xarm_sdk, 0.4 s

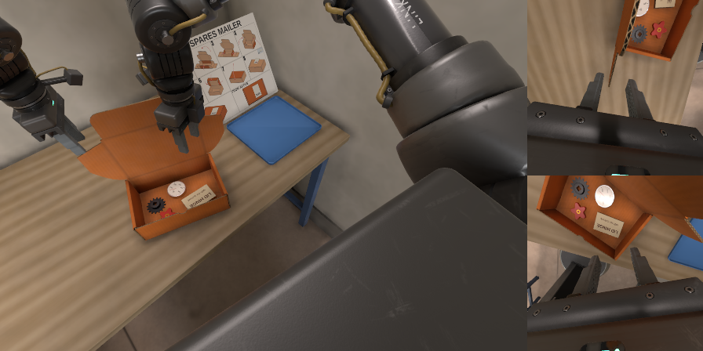R 552 -108 249, 3 6 -100, 65 -76 -2, 45. L 671 112 254, -1 -9 -100, -99 14 0, 35. Base. Camera 111 -38 689, 49 -30 -82, -53 -85 0
right.set_servo_cartesian([551.6, -108.2, 248.7, -178.6, -3.3, 40.7])
right.set_gripper_position(350)
left.set_servo_cartesian([670.7, 111.6, 254.5, -179.8, -5.0, -97.9])
left.set_gripper_position(268)
base.move(0.0, 0.0, 0.0)

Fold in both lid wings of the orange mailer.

right.set_servo_cartesian([585.5, -151.3, 261.8, -179.4, -4.3, 59.4])
right.set_gripper_position(319)
left.set_servo_cartesian([670.7, 111.3, 254.2, -179.8, -5.0, -97.9])
base.move(0.1, 0.0, 0.0)
